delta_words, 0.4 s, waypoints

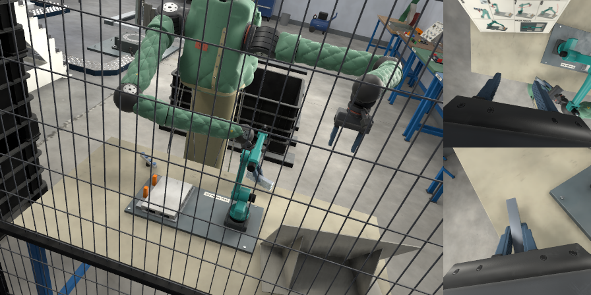R 319 871 1156, 49 80 -36, -59 0 -81, 20. L 504 526 943, -1 100 0, -96 -1 27, 66. Base. Camera 929, 9 54 84, 99 -17 0

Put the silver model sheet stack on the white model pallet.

R left 54 up 61 away 12 cw 14 close 20 L right 0 B500500500
